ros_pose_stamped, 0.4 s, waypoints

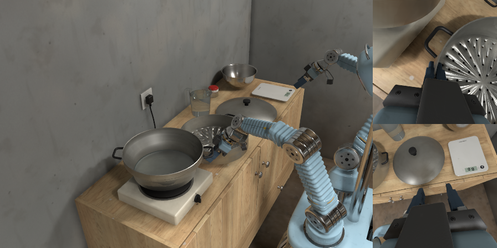R 378 -403 913, 64 0 -77, -1 -100 -1, 56. L 572 192 763, 55 27 -79, 45 -89 0, 8. Camera -56 1297 1735, 47 -71 -53, -85 -53 -5
right_pose: {position: {x: 0.3776, y: -0.4028, z: 0.9133}, orientation: {x: -0.940, y: 0.005, z: -0.342, w: 0.001}}
right_gripper: {position: 0.0560}
left_pose: {position: {x: 0.5720, y: 0.1915, z: 0.7635}, orientation: {x: -0.919, y: -0.219, z: -0.318, w: 0.073}}
left_gripper: {position: 0.0076}

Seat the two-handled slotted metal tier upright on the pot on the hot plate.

right_pose: {position: {x: 0.3776, y: -0.4028, z: 0.9134}, orientation: {x: -0.940, y: 0.005, z: -0.342, w: 0.001}}
left_pose: {position: {x: 0.5100, y: 0.1477, z: 0.8187}, orientation: {x: -0.837, y: -0.437, z: -0.301, w: 0.131}}
left_gripper: {position: 0.0001}
